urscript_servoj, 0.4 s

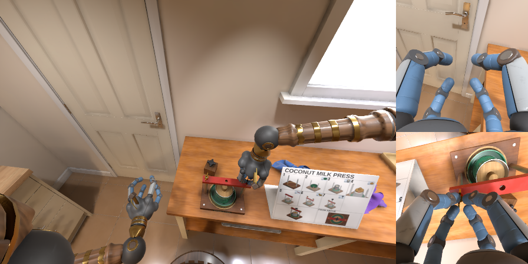R joints 50 100 -112 133 82 -66 49, 486 -183 1093, 0 0 -100, 83 56 1, 16, tips 0 -18 179, 15 0 179, 0 18 178, -21 0 179. L joints -78 -60 14 137 -67 -78 -119, 441 298 1032, 95 21 -22, 30 -58 76, 55, tips 0 37 179, 37 0 179, 0 -37 179, -37 0 179. Torso joints 502. Base. Camera 116 8 1749, 70 8 -71, 11 -99 0
servoj([0.8667, 1.7540, -1.9581, 2.3251, 1.4323, -1.1593, 0.8629]) # right
rq_move(234) # right
set_thumb([0.000, -0.018, 0.179]) # right
set_index([0.015, 0.000, 0.179]) # right
set_middle([0.000, 0.018, 0.178]) # right
set_ring([-0.021, 0.000, 0.179]) # right
servoj([-1.3544, -1.0450, 0.2481, 2.3852, -1.1724, -1.3608, -2.0813]) # left
rq_move(183) # left
set_thumb([0.000, 0.037, 0.179]) # left
set_index([0.037, 0.000, 0.179]) # left
set_middle([0.000, -0.037, 0.179]) # left
set_ring([-0.037, 0.000, 0.179]) # left
set_torso([0.502])
set_base([0.000, 0.000, 0.0000])

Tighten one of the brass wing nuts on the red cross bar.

servoj([0.8289, 1.7682, -1.9225, 2.3003, 1.4802, -1.1733, 0.8651]) # right
rq_move(204) # right
set_thumb([0.000, -0.030, 0.179]) # right
set_index([0.030, 0.000, 0.179]) # right
set_middle([0.000, 0.030, 0.179]) # right
set_ring([-0.030, 0.000, 0.179]) # right
servoj([-1.3545, -1.0437, 0.2472, 2.3825, -1.1735, -1.3609, -2.0801]) # left
rq_move(182) # left
set_thumb([0.000, 0.038, 0.178]) # left
set_middle([-0.001, -0.037, 0.178]) # left
set_ring([-0.037, -0.001, 0.178]) # left
set_torso([0.503])
set_base([0.000, 0.000, 0.0002])
